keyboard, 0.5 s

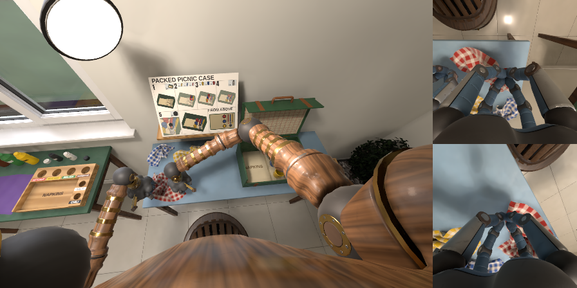R -212 942 268, 0 100 0, -97 0 -22, 7, tips 0 -9 179, 10 3 180, 0 17 178, -15 0 178. L -399 886 218, 0 100 0, -63 0 -78, 5, tips 0 13 175, 9 3 173, -1 -11 174, -11 -1 174. Base. Camera 1006, 0 84 54, 100 0 0

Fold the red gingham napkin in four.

R> a2 f1 s3 e2 z25 thumb 0 -22 1 index 23 0 2 middle 0 12 1 ring -12 0 1 L> x5
